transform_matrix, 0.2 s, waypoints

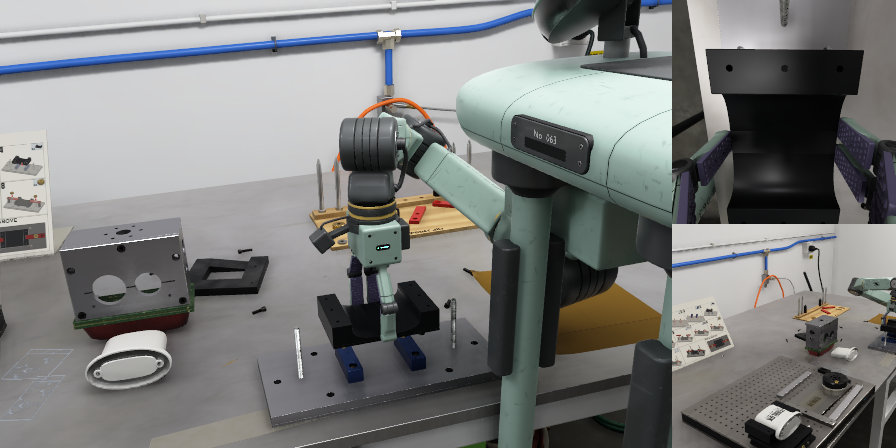R 247 280 95, 0 0 -100, 100 0 0, 95. Base. Camera -477 496 516, 91 -21 -35, -25 -97 -6
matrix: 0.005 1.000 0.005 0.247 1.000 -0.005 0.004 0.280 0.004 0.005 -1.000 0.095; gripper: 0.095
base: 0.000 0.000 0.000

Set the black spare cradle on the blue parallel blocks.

matrix: 0.005 1.000 0.001 0.247 1.000 -0.005 -0.002 0.279 -0.002 0.001 -1.000 0.078; gripper: 0.084
